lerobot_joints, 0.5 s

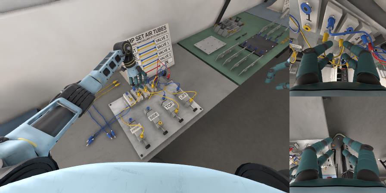R joints 103 75 -98 66 -83 101 -43, 444 -546 286, -8 12 -99, -83 -56 0, 25, tips 19 -20 131, 19 21 131, -19 20 131, -19 -21 131. L joints 56 4 -41 49 -118 97 2, 543 33 130, -23 -38 -90, 89 -46 -3, 22, tips 19 19 131, 19 -19 131, -19 -19 131, -19 20 131. Torso joints 810. Base. Head 2 57. Camera 124 -1 656, 54 2 -84, 3 -100 0
{"right_j1.pos": 103.0, "right_j2.pos": 75.5, "right_j3.pos": -97.7, "right_j4.pos": 66.5, "right_j5.pos": -82.8, "right_j6.pos": 101.3, "right_j7.pos": -42.6, "right_grip.pos": 22, "right_thumb_x.pos": 18.6, "right_thumb_y.pos": -20.3, "right_thumb_z.pos": 131.2, "right_index_x.pos": 18.6, "right_index_y.pos": 20.8, "right_index_z.pos": 131.2, "right_middle_x.pos": -18.6, "right_middle_y.pos": 20.4, "right_middle_z.pos": 131.1, "right_ring_x.pos": -18.6, "right_ring_y.pos": -20.7, "right_ring_z.pos": 131.1, "left_j1.pos": 56.2, "left_j2.pos": 4.5, "left_j3.pos": -40.8, "left_j4.pos": 49.4, "left_j5.pos": -118.4, "left_j6.pos": 96.8, "left_j7.pos": 2.0, "left_grip.pos": 20, "left_thumb_x.pos": 18.6, "left_thumb_y.pos": 19.4, "left_thumb_z.pos": 131.3, "left_index_x.pos": 18.6, "left_index_y.pos": -19.2, "left_index_z.pos": 131.0, "left_middle_x.pos": -18.6, "left_middle_y.pos": -19.2, "left_middle_z.pos": 131.1, "left_ring_x.pos": -18.6, "left_ring_y.pos": 20.3, "left_ring_z.pos": 131.2, "t1.pos": 809.8, "forward.pos": 0.0, "left.pos": 0.0, "turn_left.pos": 0.0, "pan.pos": 1.5, "tilt.pos": 57.4}

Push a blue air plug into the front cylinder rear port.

{"right_j1.pos": 103.0, "right_j2.pos": 75.4, "right_j3.pos": -97.7, "right_j4.pos": 66.4, "right_j5.pos": -82.9, "right_j6.pos": 101.3, "right_j7.pos": -42.7, "right_grip.pos": 22, "right_thumb_x.pos": 18.6, "right_thumb_y.pos": -20.3, "right_thumb_z.pos": 131.1, "right_index_x.pos": 18.6, "right_index_y.pos": 20.8, "right_index_z.pos": 131.2, "right_middle_x.pos": -18.6, "right_middle_y.pos": 20.4, "right_middle_z.pos": 131.0, "right_ring_x.pos": -18.6, "right_ring_y.pos": -20.4, "right_ring_z.pos": 131.1, "left_j1.pos": 50.8, "left_j2.pos": 19.7, "left_j3.pos": -45.8, "left_j4.pos": 88.6, "left_j5.pos": -124.5, "left_j6.pos": 109.0, "left_j7.pos": 40.5, "left_grip.pos": 33, "left_thumb_x.pos": 18.6, "left_thumb_y.pos": 26.5, "left_thumb_z.pos": 131.2, "left_index_x.pos": 18.6, "left_index_y.pos": -26.3, "left_index_z.pos": 131.0, "left_middle_x.pos": -18.6, "left_middle_y.pos": -26.5, "left_middle_z.pos": 131.1, "left_ring_x.pos": -18.6, "left_ring_y.pos": 26.4, "left_ring_z.pos": 131.2, "t1.pos": 809.3, "forward.pos": 0.0, "left.pos": 0.2, "turn_left.pos": 0.0, "pan.pos": 1.6, "tilt.pos": 57.4}
